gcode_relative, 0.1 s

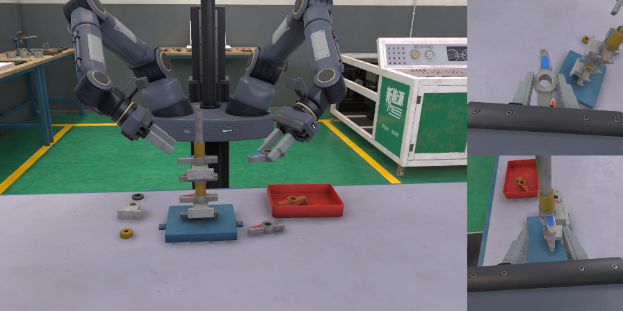R 564 -102 227, -1 77 -64, 100 1 0, 50. L 651 134 234, 32 -70 -64, -91 -42 0, 33. Base. Camera 1557 -2 548, -94 6 -33, 6 100 0

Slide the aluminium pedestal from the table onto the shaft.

T1 G91 G1 X-7.2 Y-13.9 Z-14.7 A0.0 B0.1 C-0.5 S82.1
T2 G91 G1 X-7.3 Y-6.4 Z21.0 A-0.2 B0.1 C-1.5 S0.0
